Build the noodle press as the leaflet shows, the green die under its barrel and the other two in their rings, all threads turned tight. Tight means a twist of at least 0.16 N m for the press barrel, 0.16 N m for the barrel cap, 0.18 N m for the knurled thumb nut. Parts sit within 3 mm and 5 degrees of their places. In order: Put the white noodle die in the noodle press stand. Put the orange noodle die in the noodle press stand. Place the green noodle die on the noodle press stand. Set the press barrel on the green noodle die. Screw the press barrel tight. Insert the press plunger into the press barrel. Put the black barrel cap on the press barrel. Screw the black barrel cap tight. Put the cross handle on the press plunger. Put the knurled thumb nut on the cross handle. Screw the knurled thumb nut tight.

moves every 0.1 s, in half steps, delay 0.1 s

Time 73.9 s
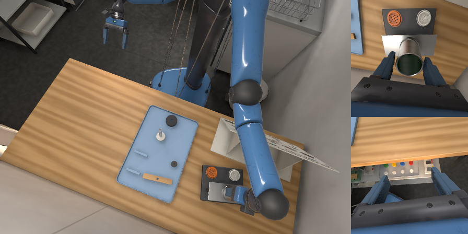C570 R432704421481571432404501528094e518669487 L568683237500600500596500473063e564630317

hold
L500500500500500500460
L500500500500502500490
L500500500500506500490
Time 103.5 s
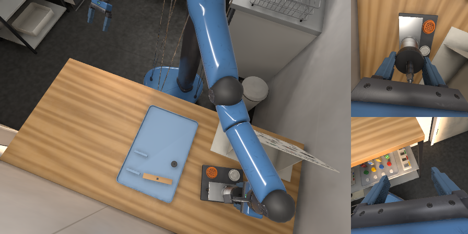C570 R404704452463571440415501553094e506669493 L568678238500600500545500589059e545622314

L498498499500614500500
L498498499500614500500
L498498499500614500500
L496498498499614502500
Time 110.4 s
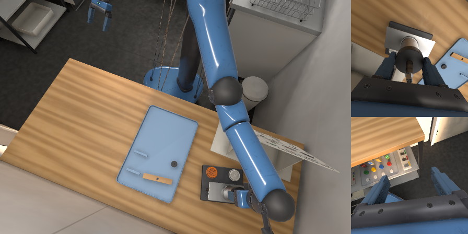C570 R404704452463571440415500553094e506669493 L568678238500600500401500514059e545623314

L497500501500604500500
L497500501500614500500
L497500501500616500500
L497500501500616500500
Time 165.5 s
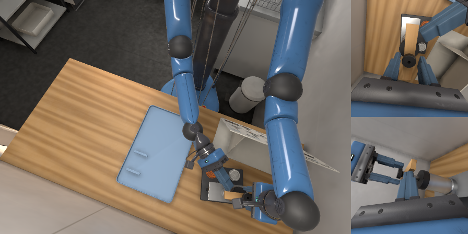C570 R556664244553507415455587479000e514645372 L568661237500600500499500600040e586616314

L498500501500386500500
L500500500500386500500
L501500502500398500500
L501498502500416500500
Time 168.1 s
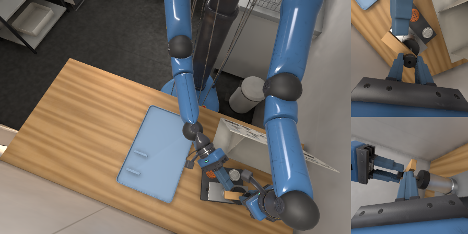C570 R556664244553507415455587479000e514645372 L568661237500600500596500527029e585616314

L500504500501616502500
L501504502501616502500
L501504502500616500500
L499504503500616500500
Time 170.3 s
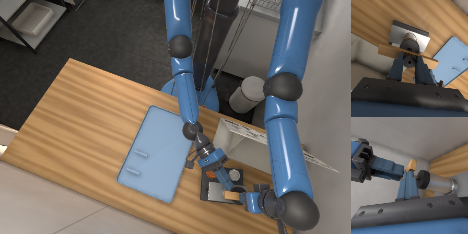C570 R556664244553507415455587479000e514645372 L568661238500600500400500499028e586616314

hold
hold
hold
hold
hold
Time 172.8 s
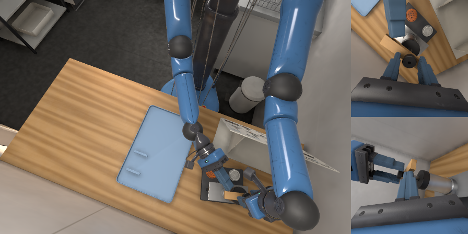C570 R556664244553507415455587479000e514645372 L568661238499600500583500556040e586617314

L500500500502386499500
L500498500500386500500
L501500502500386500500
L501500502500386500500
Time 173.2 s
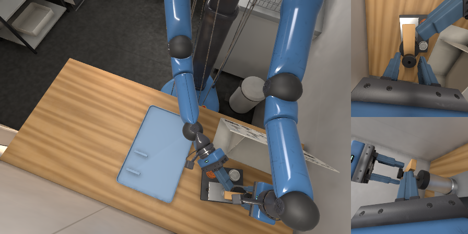C570 R556664244553507415455587479000e514645372 L568661237499600500510500600040e586616314

L500498500500386500500
L500498500500386500500
L500500500500396500500
L501500502502416499500
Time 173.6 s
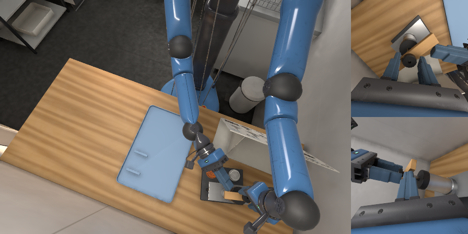C570 R556664244553507415455587479000e514645372 L568661238499600500431499572040e586617314

L500498500502444499460
L500498500500476500500
hold
L501500502500500500500
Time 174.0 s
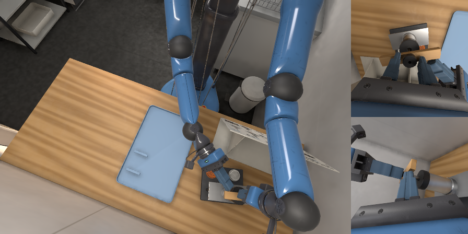C570 R556664244553507415455587479000e514645372 L568661238499600500411499545040e586616314

hold
hold
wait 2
L500500500
L500504500
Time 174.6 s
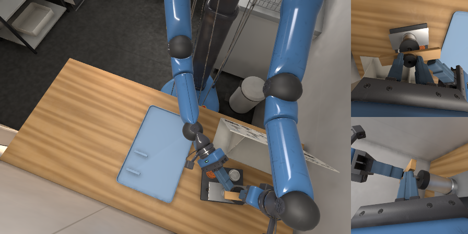C570 R556664244553507415455587479000e514645372 L568661238499600501411499545029e586616314

L500506500500518500500
L500506500500550500500
L500506500500580500500
L500506500500602500500
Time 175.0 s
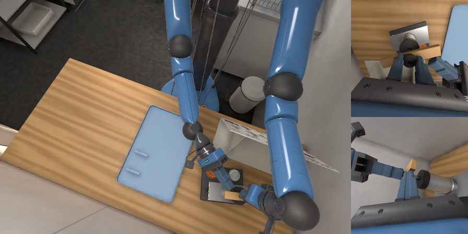C570 R556664245553507415455587479000e514644372 L568661238500600500425499566029e586616314

L500506500498612501500
L500506500498614501500
L500506500500616500500
L500506500500616500500
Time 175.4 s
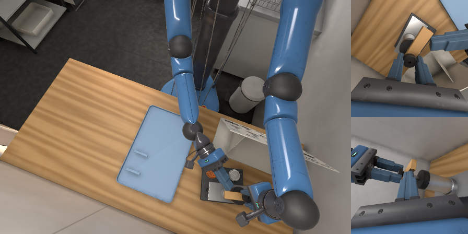C570 R556664244553507415455587479000e514645372 L568661238500600500499500600029e586616314

L498506501500616500500
L498506501500616500500
L498506501501614502500
L501506502501616502500
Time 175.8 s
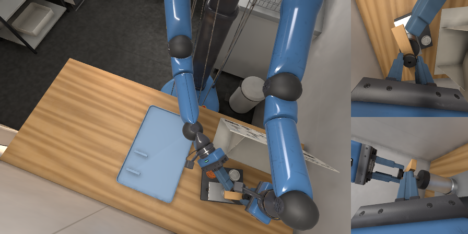C570 R556664244553507415455587479000e514645372 L568661237500600500576500565029e585616314

L501506502500616500500
L500506500500616500500
L500506500500616500500
L500506500501616502500
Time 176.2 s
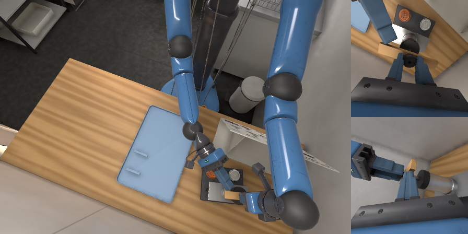C570 R556664244553507415455587479000e514645372 L568661237500600500599500483029e585616314

L501506502501614502500
L499506503500614500500
L499506503500598500500
L500506500500568500500
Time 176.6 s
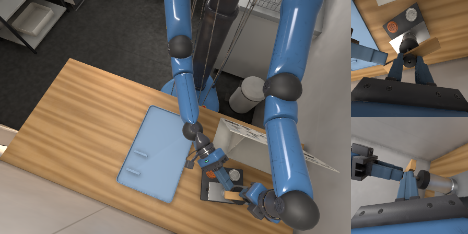C570 R556664244553507415455587479000e514645372 L568661238500600500552500415029e585616314

L500506500501546502500
L501506502501540502500
L501506502500540500500
L500506500502538499500
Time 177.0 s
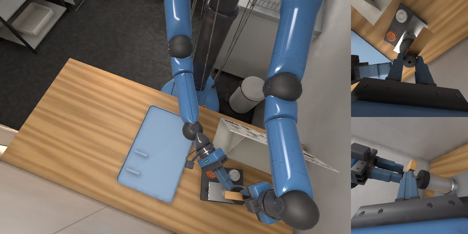C570 R556664244553507415455587479000e514645372 L568661238499600500518500402029e586617314

L500506500502556499500
L501506502500588500500
L501506502500608500500
L501506502500614500500
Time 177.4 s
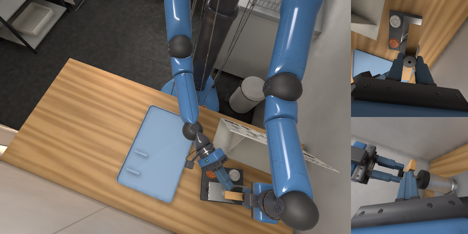C570 R556664244553507415455587479000e514645372 L568661238500600500466500406029e585616314

L500506500500598500500
L500506500500566500500
L500506500500546500500
L500506500500540500500
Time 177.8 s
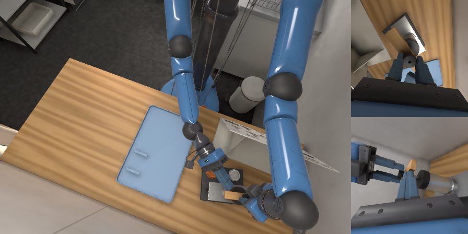C570 R556664244553507415455587479000e514645372 L568661238500600500417500444029e585616314

L500506500500540500500
L500506500501538502500
L500506500501546502500
L500506500500558500500
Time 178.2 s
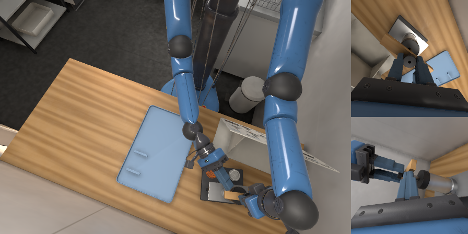C570 R556664244553507415455587479000e514645372 L568661238500600500404500471029e586616314

L500506500500550500500
L500506500500526500500
hold
hold
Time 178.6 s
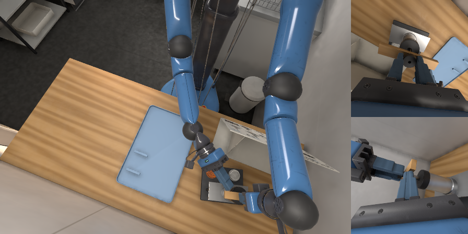C570 R556664244553507415455587479000e514645372 L568661238500600500400500499029e585616314

L500500500
hold
hold
L500500500
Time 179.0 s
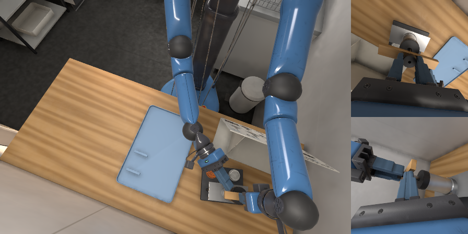C570 R556664244553507415455587479000e514645372 L568661238500600500400500499029e585616314

L500500500500500500511
hold
hold
hold
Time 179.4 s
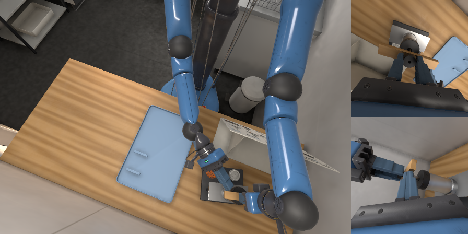C570 R556664244553507415455587479000e514645372 L568661238500600500400500499040e585616314

L500500500500498500500
L500502500500474500500
L501502502500440500500
L501502502500412500500
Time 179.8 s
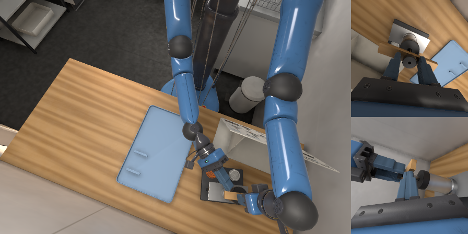C570 R556664244553507415455587479000e514645372 L568662238500600500403500477040e585616314

L500500500500396500500
L500498500500388500500
L500498500500386500500
L501498502500386500500
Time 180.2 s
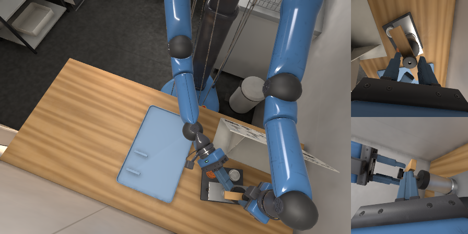C570 R556664244553507415455587479000e514645372 L568662237500600500452500412040e586616314

L501498502500386500500
L500498500502386499500
L500498500502386499500
L500498500500386500500
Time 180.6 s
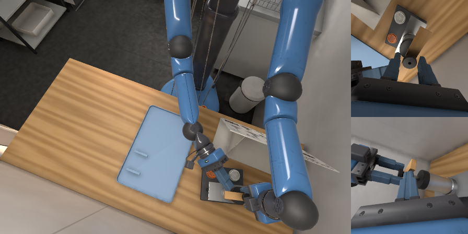C570 R556664244553507415455587479000e514645372 L568661237500600500536500407040e585616314

L501498502500386500500
L501498502500388500500
L500498500500388500500
L498498501502386499500
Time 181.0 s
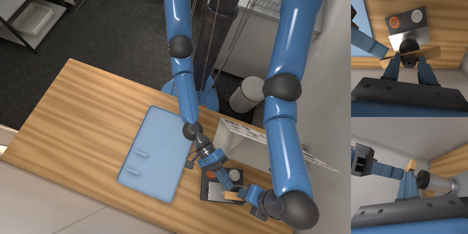C570 R556664244553507415455587479000e514645372 L568661237500600500594500467040e586617314

L498498501502386499500
L501500502500386500500
L501500502500386500500
L500500500500388500500
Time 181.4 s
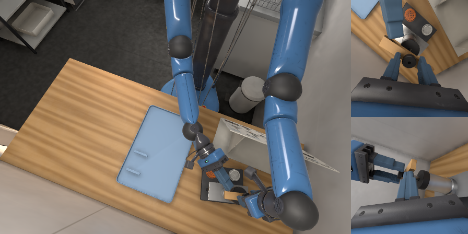C570 R556664244553507415455587479000e514645372 L568661238500600501586500551040e585616314

L500498500500388500500
L500498500500386500500
L500500500500386500500
L501500502500386500500
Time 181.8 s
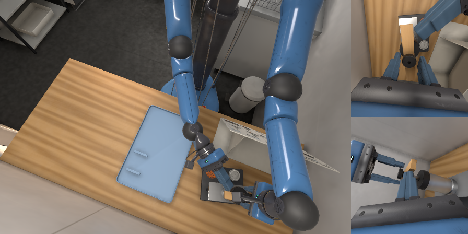C570 R556664244553507415455587479000e514645372 L568661237500600500516500599040e585616314

L501500502500388500500
L500498500500388500500
L500498500500388500500
L500500500500402500500
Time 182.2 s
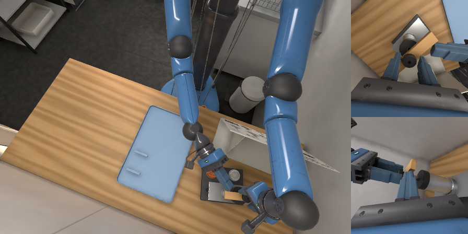C570 R556664244553507415455587479000e514645372 L568661237499600500436500577040e586616314

L501500502500422500460
L501498502500452500500
hold
L500500500
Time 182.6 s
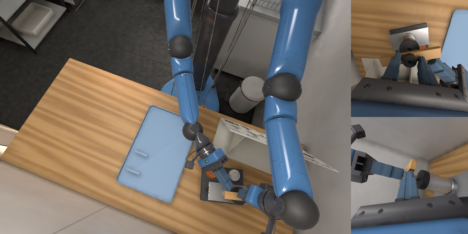C570 R556664244553507415455587479000e514645372 L568661238499600500412500547028e586617314

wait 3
L500502500
L500504500500502500500
L500506500500526500500
L500506500500560500500
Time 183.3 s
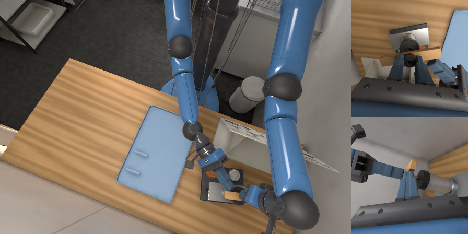C570 R556664244553507415455587479000e514644372 L568661238499600500413500550027e586616314

L500506500500588500500
L500506500500606500500
L500506500500614500500
L500506500500616500500
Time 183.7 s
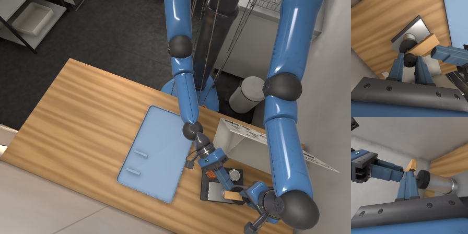C570 R556664244553507415455587479000e514645372 L568661238500600500465500594027e586616314

L500506500500614500500
L498506501500614500500
L498506501500616500500
L498506501501616502500
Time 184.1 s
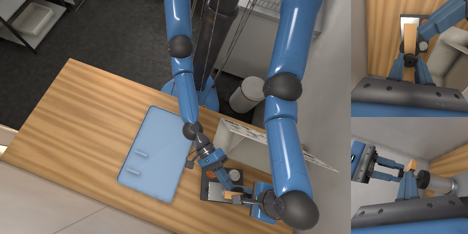C570 R556664244553507415455587479000e514645372 L568661238500600500549500587027e585616314

L500506500501614502500
L501506502501614502500
L499506503500616500500
L499506503500616500500
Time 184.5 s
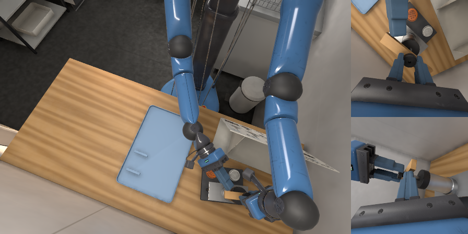C570 R557664245553507415455587479000e514645372 L568661237500600500598500520027e585616314

L499506503501616502500
L501506502501616502500
L501506502501616502500
R499500498500500500500 L501506502502616499500
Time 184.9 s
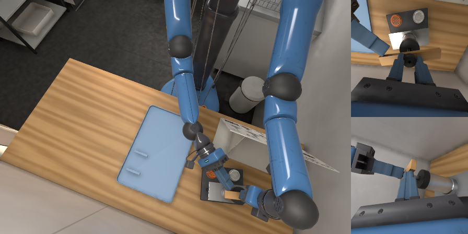C570 R557664245553507416455587479000e514645372 L568661237499600499578500438027e586617314

L501506502502616499500
L501506502500616500500
L503506501500618500500
L503506501500618500500
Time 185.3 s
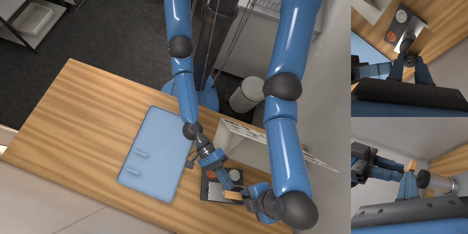C570 R557664245553507416455587479000e514645372 L568661238500600500503500400027e585616314

L503506501500616500500
L502506499500616500500
L500506500500618500500
L501504502500616500500
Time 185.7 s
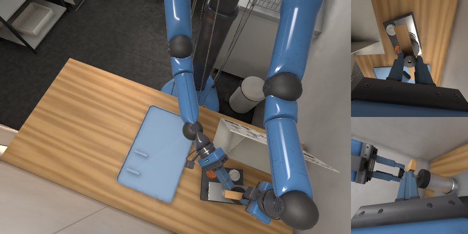C570 R557664245553507416455587479000e514645372 L568661237500600500426500433027e585616314

L501504502500602500500
L501504502500582500500
L501504502500552500500
L502504499
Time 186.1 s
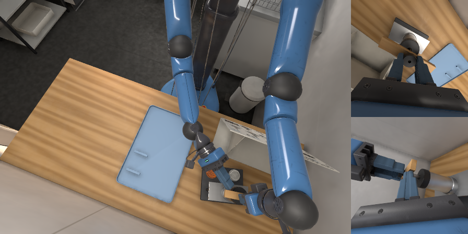C570 R557664245553507416455587478000e514645372 L568661238500600500400500493029e585617314

hold
hold
hold
L500502500
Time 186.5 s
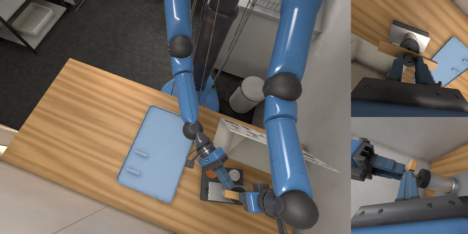C570 R557664245553506416455587478000e514645372 L568661238500600500400500498029e585617314

L500502500501500502513
hold
hold
hold
hold
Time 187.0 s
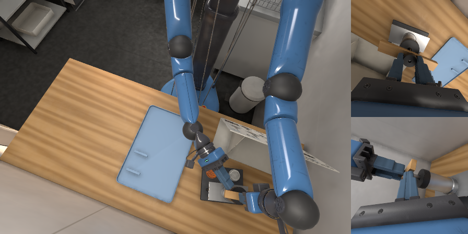C570 R556664245553506415455587478000e514645372 L568661238499600500400499497039e586617314

L500500500500500500500
L501498502
hold
hold
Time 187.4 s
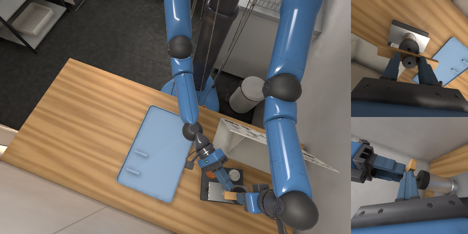C570 R556664244553507416455587479000e514644372 L568662238499600500400499497042e586617314

hold
hold
R494498508501500502500
R488496519498498507540 L500496500
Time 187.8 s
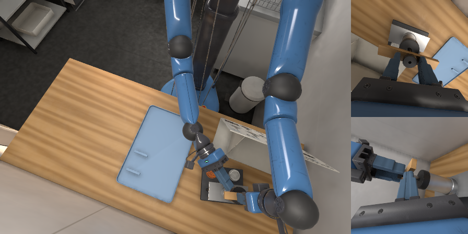C570 R556664244553507416455587479000e514645373 L568662238499600500400499497042e586617315

R468500543491492529540 L501484502
R450506564484484552540 L501472502
R440514578483480567540 L510462499496494499500
R439518587485476577540 L523458492488488496540
